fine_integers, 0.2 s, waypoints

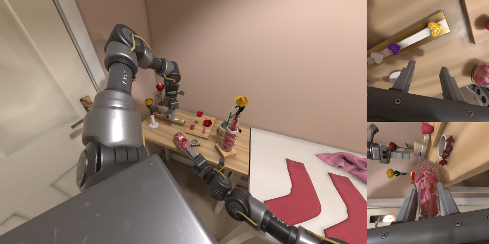R 359 359 51, 12 98 -16, 30 -19 -93, 36. L 419 640 100, -4 2 -100, -15 -99 -2, 46. Base. Head 54 39. Camera 101 69 568, 46 63 -63, 81 -59 0
35941,35867,5121,-17361,-1757,-3339,3644,41897,63966,10012,-31101,2412,685,4552,0,0,0,9420,6828

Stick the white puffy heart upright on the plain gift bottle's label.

35936,35884,5126,-17383,-1756,-3341,2718,42637,68638,9701,-30150,7962,695,4552,-13,0,-5,9420,6828
